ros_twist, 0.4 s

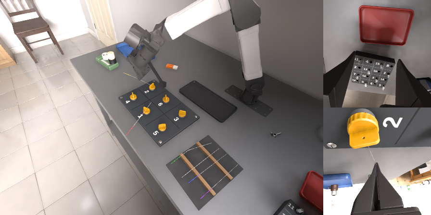R 372 -676 40, 21 -57 -79, 94 33 1, 0. L 259 48 138, 2 -4 -100, 4 100 -3, 75. Camera 646 -159 496, -40 -52 -75, -78 62 -1

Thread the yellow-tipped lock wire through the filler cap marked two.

right_twist: {linear: {x: -0.003, y: 0.004, z: 0.001}, angular: {x: -0.01, y: -0.01, z: 0.00}}
right_gripper: {position: 0.000}
left_twist: {linear: {x: 0.000, y: 0.000, z: 0.000}, angular: {x: 0.00, y: 0.00, z: 0.00}}
left_gripper: {position: 0.075}
